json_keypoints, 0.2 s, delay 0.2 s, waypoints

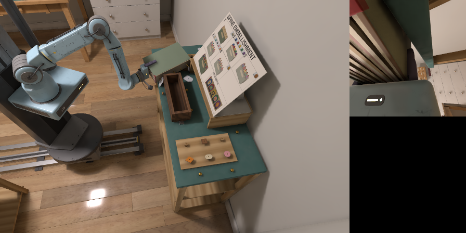R 580 366 820, 63 77 10, -8 20 -98, 68. Base. Camera 947 -478 1670, -14 54 -83, 95 31 4
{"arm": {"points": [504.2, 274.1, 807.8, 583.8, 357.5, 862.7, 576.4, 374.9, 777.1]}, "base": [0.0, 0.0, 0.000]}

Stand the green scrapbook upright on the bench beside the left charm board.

{"arm": {"points": [503.6, 274.6, 809.2, 583.0, 359.1, 859.2, 576.3, 374.4, 782.8]}, "base": [-0.3, -0.2, 0.000]}
